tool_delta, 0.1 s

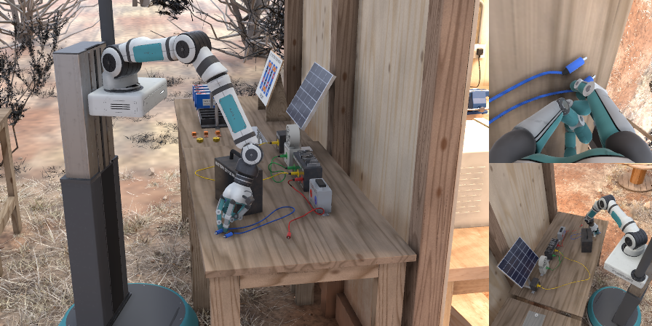R -63 884 1870, -33 91 -25, -80 -13 59, 35, tips 0 32 90, 12 -4 149, 10 15 151, -16 22 108, 18 6 106. Base. Camera 897, 0 33 94, 100 1 0

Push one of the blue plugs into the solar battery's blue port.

R498500503500499500485t500496511i493502497m497494498r500500500l505502485 B500500500
